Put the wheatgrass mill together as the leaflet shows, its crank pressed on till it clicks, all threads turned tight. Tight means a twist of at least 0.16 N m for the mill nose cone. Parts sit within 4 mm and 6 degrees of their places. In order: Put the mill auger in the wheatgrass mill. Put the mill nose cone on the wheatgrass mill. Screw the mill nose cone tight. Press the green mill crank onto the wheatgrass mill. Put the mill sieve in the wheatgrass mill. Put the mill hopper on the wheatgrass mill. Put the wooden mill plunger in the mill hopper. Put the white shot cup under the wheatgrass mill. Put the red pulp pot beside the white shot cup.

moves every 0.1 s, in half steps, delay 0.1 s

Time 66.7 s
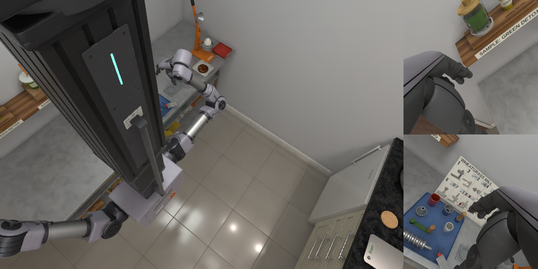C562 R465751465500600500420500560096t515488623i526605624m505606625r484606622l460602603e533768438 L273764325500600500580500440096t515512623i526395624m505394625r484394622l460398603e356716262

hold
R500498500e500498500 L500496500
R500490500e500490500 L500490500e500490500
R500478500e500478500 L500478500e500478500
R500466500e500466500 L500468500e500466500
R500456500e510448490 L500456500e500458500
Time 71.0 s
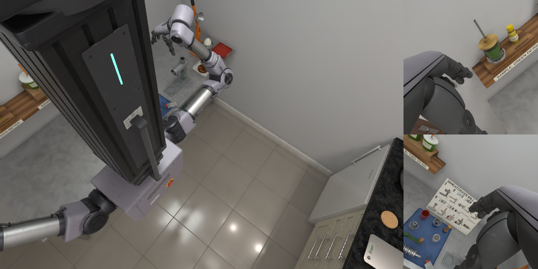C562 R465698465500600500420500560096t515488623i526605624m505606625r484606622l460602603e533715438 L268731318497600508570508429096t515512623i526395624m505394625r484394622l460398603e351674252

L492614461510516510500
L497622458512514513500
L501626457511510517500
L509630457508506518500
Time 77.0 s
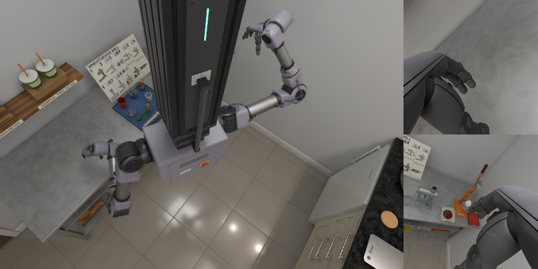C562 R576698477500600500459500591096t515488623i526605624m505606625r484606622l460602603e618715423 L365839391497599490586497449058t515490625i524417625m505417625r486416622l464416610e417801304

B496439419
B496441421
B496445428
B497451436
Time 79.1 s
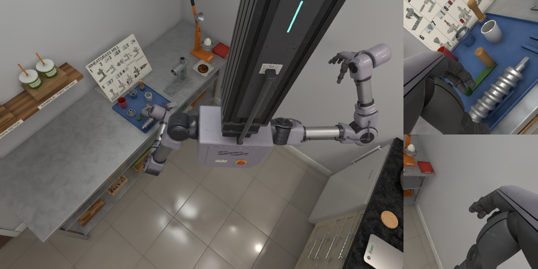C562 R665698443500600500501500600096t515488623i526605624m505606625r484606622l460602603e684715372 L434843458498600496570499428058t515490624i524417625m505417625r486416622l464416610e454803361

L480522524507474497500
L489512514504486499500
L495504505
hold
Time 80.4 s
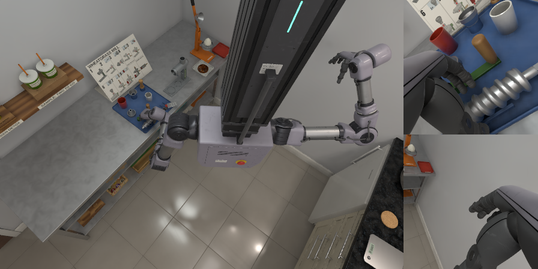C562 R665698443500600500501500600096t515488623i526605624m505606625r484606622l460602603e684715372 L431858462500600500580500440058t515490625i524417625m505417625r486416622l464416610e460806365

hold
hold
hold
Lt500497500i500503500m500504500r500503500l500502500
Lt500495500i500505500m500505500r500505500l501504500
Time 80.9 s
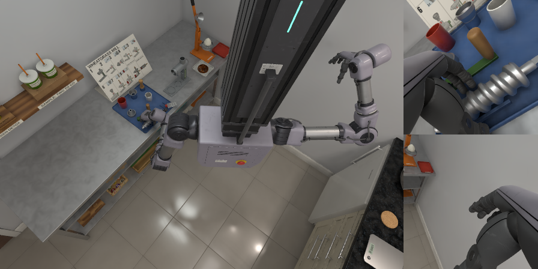C562 R665698443500600500501500600096t515488623i526605624m505606625r484606622l460602603e684715372 L431860462500600500580500440056t515489625i524418626m505418625r486417622l464417610e461807365

Li500505500m500505500r500505500
Lt500496500i500505500m500505500r500505500l501503500
Lt500496500i500505500m500505500r500505500l501504500
Lt500496500i500505500m500505500r500505500
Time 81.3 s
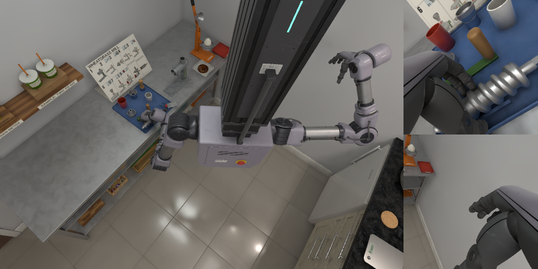C562 R665698443500600500501500600096t515488623i526605624m505606625r484606622l460602603e684715372 L431860462500600500580500440045t515484625i523423626m505424625r487423622l465421610e461807365

Lt500496500i499505500m500505500r500505500l501503500
Lt500496500i500501500m500500499r500505500l501504500
Lt500496500i500499500m500499500r500501500
Lt500495500r500499500l501504500
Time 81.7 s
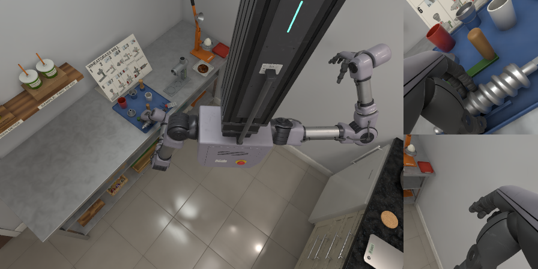C562 R665698443500600500501500600096t515488623i526605624m505606625r484606622l460602603e684715372 L430860462500600500580500440039t515479625i523426626m505426625r487427622l466427610e461807365

Lt500491498i499507499m500503499r500502499l501505500
Lt502473492i499517496m500509498r500505499
Lt505458481i498526492m500514496r501508498
Lt506454477i498528490m500515495r501509498l500504499
L500486500t506453477i498529490m500516495l500504499
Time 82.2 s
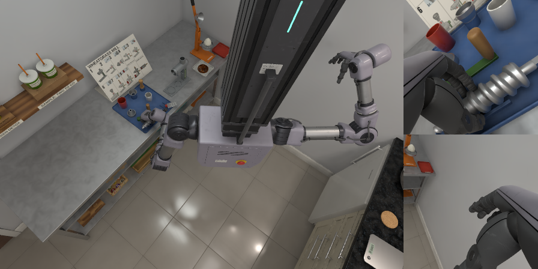C562 R665698443500600500501500600096t515488623i526605624m505606625r484606622l460602603e684715372 L431860462500600500580500440033t515476624i523427625m505427625r487427622l467431610e461807365

L500464500t506454477l500503500
L503438517l500502500
L507424544t506453476l500502500
L517416575
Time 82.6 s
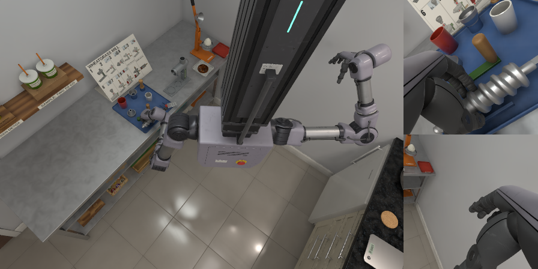C562 R665698443500600500501500600096t515488623i526605624m505606625r484606622l460602603e684715372 L431853463500600500580500440033t515476624i523428625m505428625r487428622l468433609e460806368

L523422595500500498500
L527428604
L524432607
L527432606
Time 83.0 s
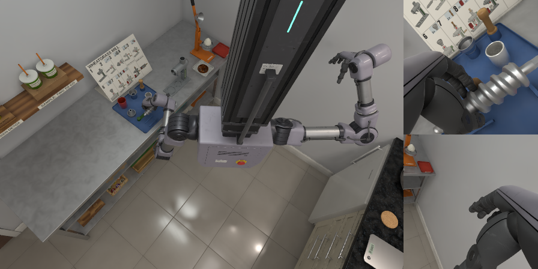C562 R665698443501600500501500600096t515488623i526605624m505606625r484606622l460602603e684715372 L436838482501600500580499440033t515476624i523428625m505427625r487428622l468433609e467807391

L527432606l499502500
L529438602l499502500
L533450597l499502500
L535464585l499503500
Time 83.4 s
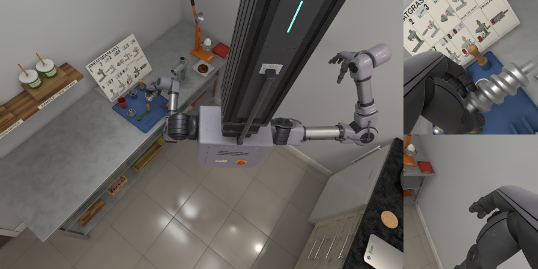C562 R665698443501600500501500600096t515488623i526605624m505606625r484606622l460602603e684715372 L441827501500600499580499440033t515476624i523428625m505427625r487428622l468433609e473803409

L535480567502502500500l499503500
L527494538l499503500
L515498517l499503500
Ll499502500
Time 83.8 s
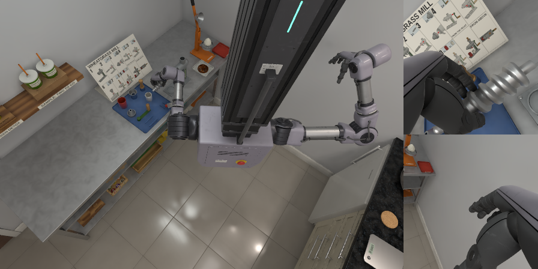C562 R665698443501600500501500600096t515488623i526605624m505606625r484606622l460602603e684715372 L448823515500600500580500439033t515476624i523428625m505428625r487428622l468433610e481797422

Ll498502500
L498496502l498502499
L506496511l498502499
L517496528502502500500l498502500
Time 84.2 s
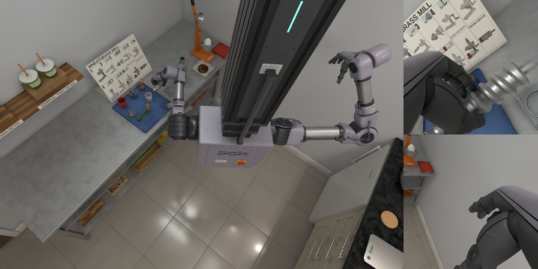C562 R665698443500600500501500600096t515488623i526605624m505606625r484606622l460602603e684715372 L448823515500600500580500439033t515476624i523428625m505428625r487428622l468433609e481797422

L528496541l498502500
L530498543502504498500l498502500
L522496531l498502500
L511496517l498502500
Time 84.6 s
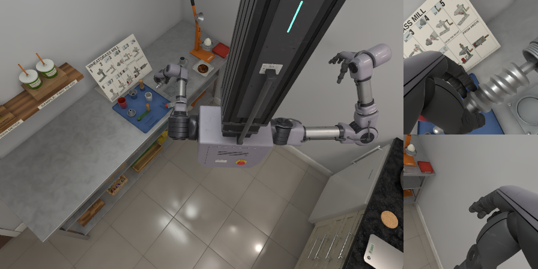C562 R665698443501600500501500600096t515488623i526605624m505606625r484606622l460602603e684715372 L452824522500600501579500438033t515476624i523428625m505428625r487428622l468433609e485794427

Ll498502500
Ll498502500
Ll498502500
Ll498502500
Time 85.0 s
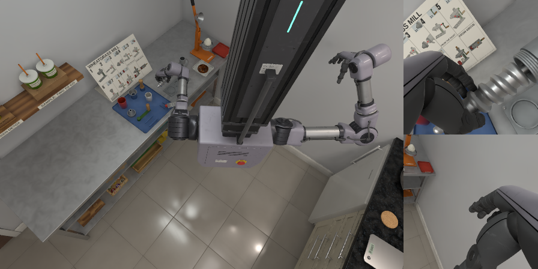C562 R665698443500600500501500600096t515488623i526605624m505606625r484606622l460602603e684715372 L454824524501600501578500438033t515476624i523428625m505428625r487428622l468433609e486793429

Ll497502500
L496496501l497502500
Ll497502500
Ll497502500
Ll497502500
Ll497502500
Ll497502500
L503494505l497502500
L507494508l497502500
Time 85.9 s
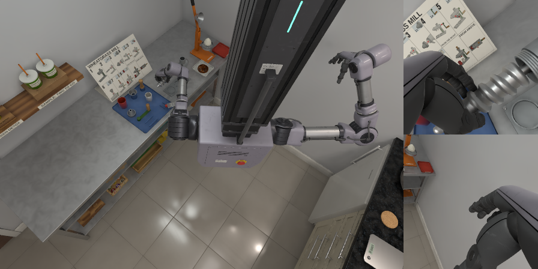C562 R665698443500600500501500600096t515488623i526605624m505606625r484606622l460602603e684715372 L453824524501600501578500438033t515476624i523428625m505428625r487428622l468433609e485792429

L510494510l497502500
L508494510l497502500
L508494510l497502500
L507496508l497502500
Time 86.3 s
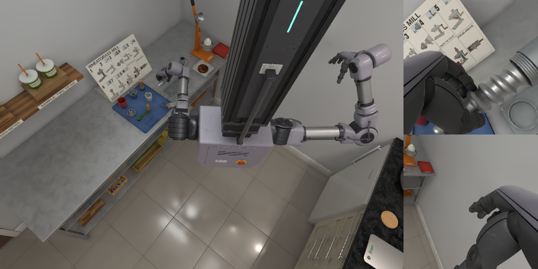C562 R665698443500600500501500600096t515488623i526605624m505606625r484606622l460602603e684715372 L455823525501600501578500438033t515476624i523428625m505428625r487428622l468433609e487791430

Ll497502500
L502496502l496502500
Ll496502500
Ll496502500
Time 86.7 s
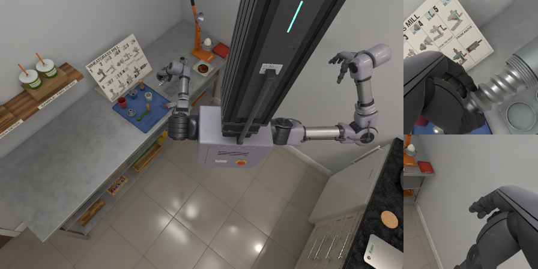C562 R665698443500600500501500600096t515488623i526605624m505606625r484606622l460602603e684715372 L456824526501600501578500438033t515476624i523428625m505428625r487428622l468433609e487791431

L503496505l496502500
L512496519l496502500
L524494532l496502500
L530494541l496502500
L529496539l496502500
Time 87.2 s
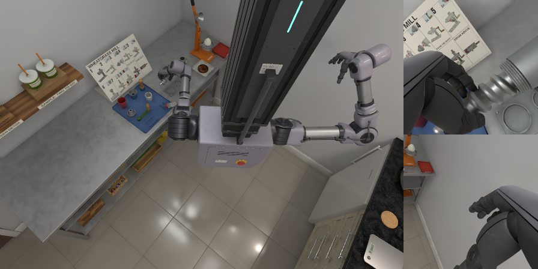C562 R665698443500600500501500600096t515488623i526605624m505606625r484606622l460602603e684715372 L459823530501600501578500438033t515476624i523428625m505428625r487428622l468433609e490787435

L527496536l496502500
L522494529l496502500
L511494517l496502500
L503496507l496502500
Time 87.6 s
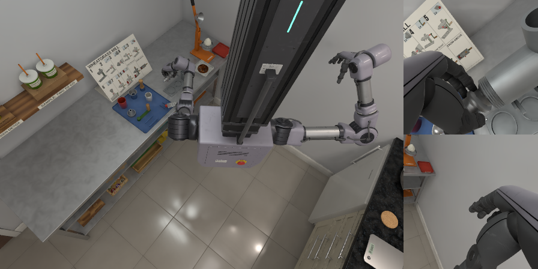C562 R665698443501600500501500600096t515488623i526605624m505606625r484606622l460602603e684715372 L464824537501600501578500438033t515476624i523428625m505428625r487428622l468433609e492782440

Ll496502500
Ll495502500
L500498502500500500500t503467487i499519495m500510497r500505499l497501500
Lt501492498i500505499m500502499r500501500l499500500
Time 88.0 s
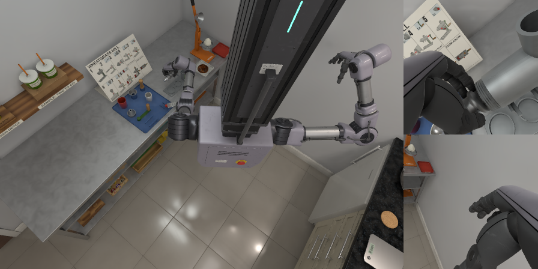C562 R665698443500600500501500600096t515488623i526605624m505606625r484606622l460602603e684715372 L464824537501600501578500438033t515476624i523428625m505427625r487428622l468433609e492782440

Lt500501500i500499500m500499500r500499500
Ll500499500
Li500499500m500499500r500499500l500498500
Lt500499500m500499500r500499500
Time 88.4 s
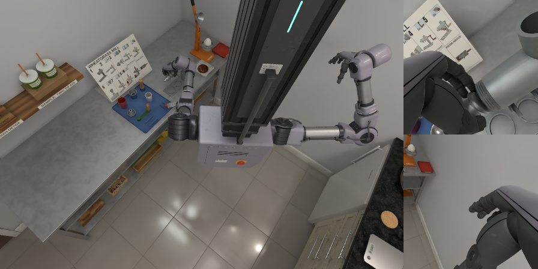C562 R665698443500600500501500600096t515488623i526605624m505606625r484606622l460602603e684715372 L464823537501600501578500438038t515479625i523426626m505426625r487426622l467431609e492782440

Lt500502500i500496500m500497500r500496500l499496500
Lt500507499i501494500m500494500r499493500l498491500
Lt500511499i501491500m500491500r499490500l498490500
Lt500510500i501491500m500490500r499490500l498492500
Lt500505500i500495500m500494500r500495500l499494500
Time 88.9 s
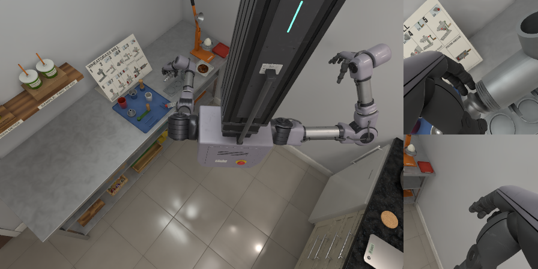C562 R665698443500600500501500600096t515488623i526605624m505606625r484606622l460602603e684715372 L464823537501600501578500438055t515487624i524417626m505418625r486417622l465421609e492782440

Li500499500m500499500r500499500l499496500
Li500501500m500502500r500502500
Li500502500
Li500502500m500502500r500502500
hold
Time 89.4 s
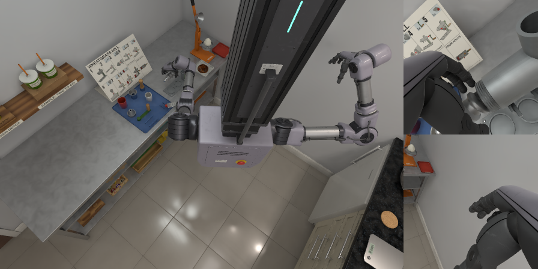C562 R665698443500600500501500600096t515488623i526605624m505606625r484606622l460602603e684715372 L464823537501600501578500438059t515490624i524416626m505416626r486416622l464417609e492782440

L495500493
L481500474
L461500451500498500500
L445500431
L438498426498496502500
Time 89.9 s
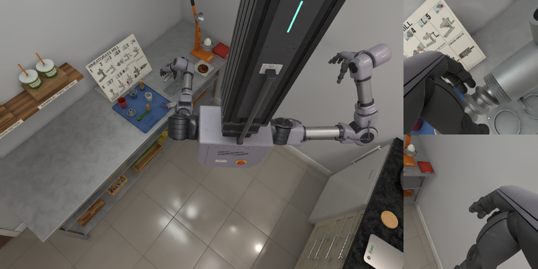C562 R665698443500600500501500600096t515488623i526605624m505606625r484606622l460602603e684715372 L459823530501600501579500438059t515490624i524416626m505417626r486416622l464417609e488789433

L437500440
L437500468
L446502505
L464502533
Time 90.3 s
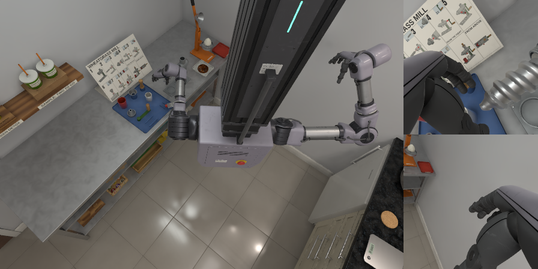C562 R665698443500600500501500600096t515488623i526605624m505606625r484606622l460602603e684715372 L446823520500600500580500439059t515490624i524416626m505417626r486416622l464417609e480793427

L493500542
L516500540
L531500539t500499501
L537498547
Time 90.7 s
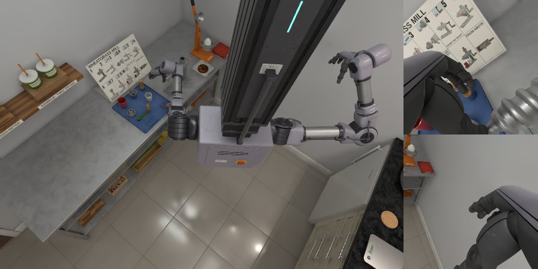C562 R665698443500600500501500600096t515488623i526605624m505606625r484606622l460602603e684715372 L445824527500600499580500439059t512491624i524416626m505417626r486416622l464417609e480789433

L543498550t507498501
L539500547t507498501
L531500539t506499500
L523500527t505499500
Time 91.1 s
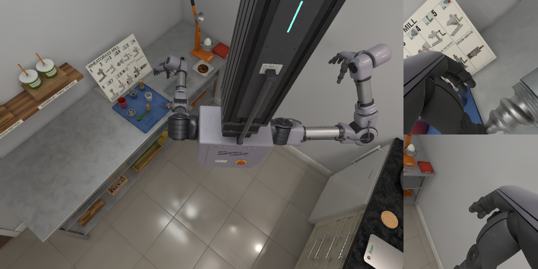C562 R665698443500600500501500600096t515488623i526605624m505606625r484606622l460602603e684715372 L452824537500600500579500439058t514490625i524416626m505417626r486416622l464417609e486779442

hold
hold
L502500502
hold
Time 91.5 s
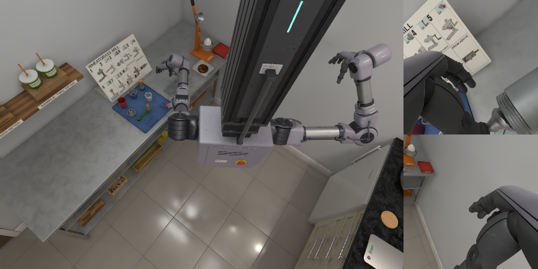C562 R665698443500600500501500600096t515488623i526605624m505606625r484606622l460602603e684715372 L454824539500600500579500439058t517489625i524416626m505417626r486416622l464417609e487778443

hold
L484494478t501503500i500498500m500497500r500497500l499497500
L467490454502496500500t501507500i501494500m500494500r499494500
L443490431500488500500t499508500m500494500r499494500l499497500
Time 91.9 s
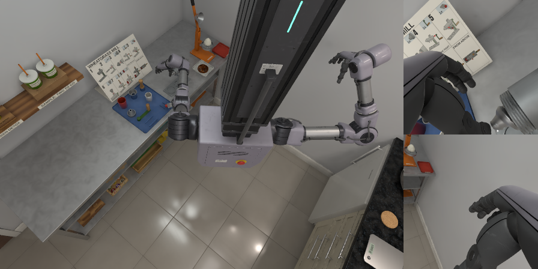C562 R665698443500600500501500600096t515488623i526605624m505606625r484606622l460602603e684715372 L451822535500600501580501440063t518492625i524414626m505414626r486413622l464414609e485782440

L431496420500478500500t498505500i500496500
L420514414500468500500t498502500l500498500
L418538413498462500500l500498499
L418548415498460500500
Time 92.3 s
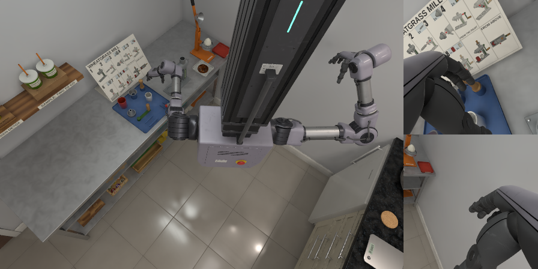C562 R665698443500600500501500600096t515488623i526605624m505606625r484606622l460602603e684715372 L436825518500600501590500457072t516497625i524410626m505410626r485410622l463412609e476792428

L416548415500458500500
L417550411500458500500
L415550410500458500500
L416548415498460500500
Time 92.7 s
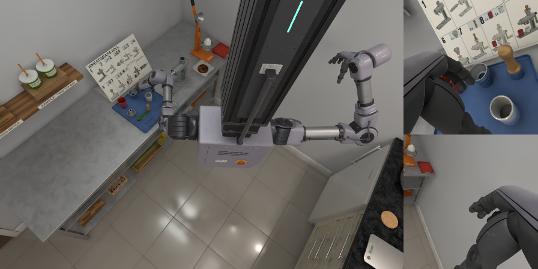C562 R665698443500600500501500600096t515488623i526605624m505606625r484606622l460602603e684715372 L419835500500600501599500486072t516497625i524410626m505410626r485410622l464414610e465797417

L417546417498460500500
L420546416498460500500
L425544421500464502500
L440536436500470502500
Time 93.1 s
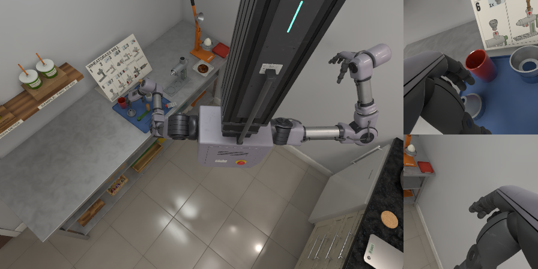C562 R665698443500600500501500600096t515488623i526605624m505606625r484606622l460602603e684715372 L403845483500600501599500513072t516497625i524410626m505410626r485410622l464414610e454798408

L456526456500478500500
L476512477
hold
hold
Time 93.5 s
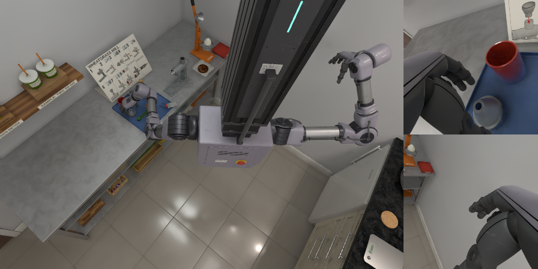C562 R665698443500600500501500600096t515488623i526605624m505606625r484606622l460602603e684715372 L397848477500600501597500523072t516497625i524410626m505410626r485410622l464414610e451797405

L502502500
L500504500
L500520500
L500536502
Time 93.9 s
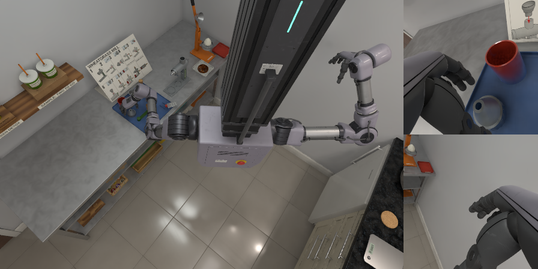C562 R665698443500600500501500600096t515488623i526605624m505606625r484606622l460602603e684715372 L397850477500600501597500523072t516497625i524410626m505410626r485410622l464414610e451797406

L500548502
L500550502500500502500
L500544500
L500536500
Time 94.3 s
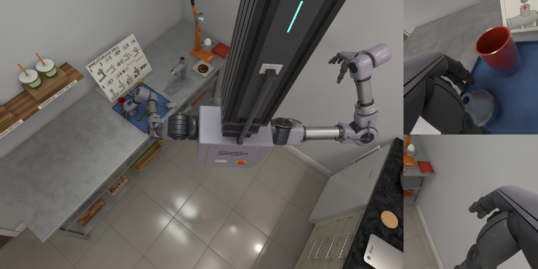C562 R665698443500600500501500600096t515488623i526605624m505606625r484606622l460602603e684715372 L397860478500600500597500523072t516497625i524410626m505410626r485410622l464414610e454797409

L498520500500500500500
hold
hold
hold
L500500500
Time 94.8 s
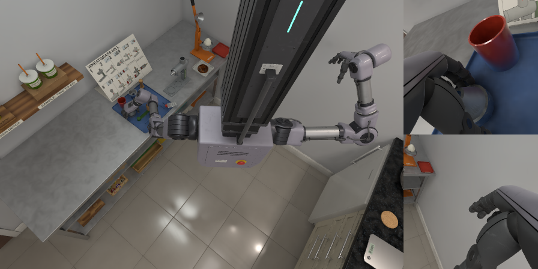C562 R665698443500600500501500600096t515488623i526605624m505606625r484606622l460602603e684715372 L396862478500600500597500523072t516497625i524410626m505410626r485410622l464414610e455797410

Li500501500m500502500r500502500l500499500
Lt499497500i500504500m500505500r500505500l501503500
hold
Lt500497500i500504500m500505500r500505500
Lt500497500i500504500m500505500r500505500l500502499
Lt500497500i500504500m500505500r500505500l501502499
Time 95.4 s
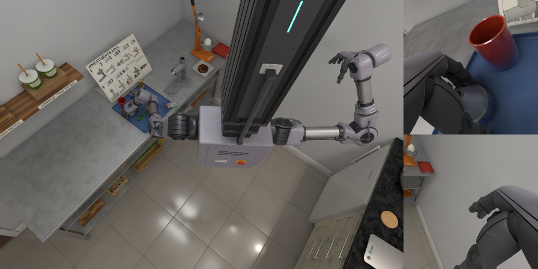C562 R665698443500600500501500600096t515488623i526605624m505606625r484606622l460602603e684715372 L396862478500600500597500523063t515494625i524416626m505416626r486417622l465418610e455797410

Lt500497500i500504500m500500499r500505500l501503500
Lt500496500i500505500m500498500r500505500l501505500
Li500505500m500498500r500505500l501505500
Lt500496500i500501500r500505500l501504500
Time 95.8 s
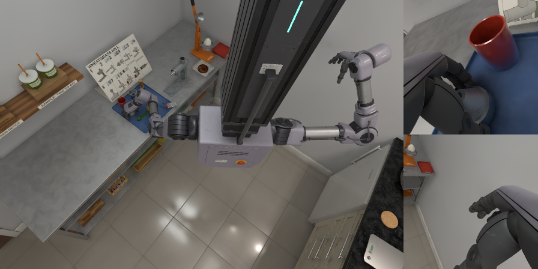C562 R665698443500600500501500600096t515488623i526605624m505606625r484606622l460602603e684715372 L396862478500600500597500523057t515490625i523420626m505416625r487423622l466423609e455797410

Lt500501500i500499500r500505500l501505500
Lt501482498i499510499m500505499r500499500l500499500
Lt503463491i498521496m500511498
Lt505450482i498529493m500514497
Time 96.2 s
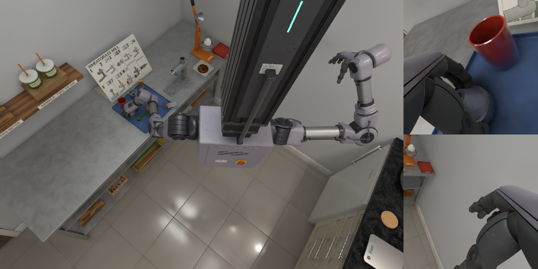C562 R665698443500600500501500600096t515488623i526605624m505606625r484606622l460602603e684715372 L397862478500600500597500523051t514486624i523420626m505418625r487425622l466424609e455797410

L500494500i498529492m500514497
L500470500t506451481i497534490m500519496r500502500l501502500
L505442505501498494500t507452481r500504500l501504500
L525424526509488477500
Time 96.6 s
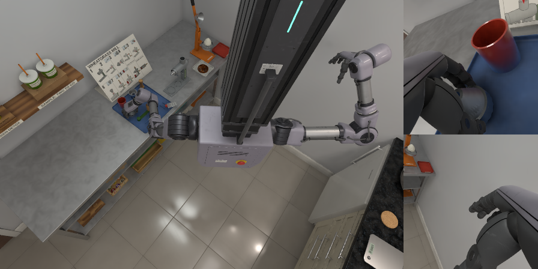C562 R665698443500600500501500600096t515488623i526605624m505606625r484606622l460602603e684715372 L397859477500600500597500523049t512484624i523421626m505418625r487425622l466425609e454797409

L549422547519476457500t509452480r501508498
L567426561524470444500
L572436564525468440500
L575446563525468440500
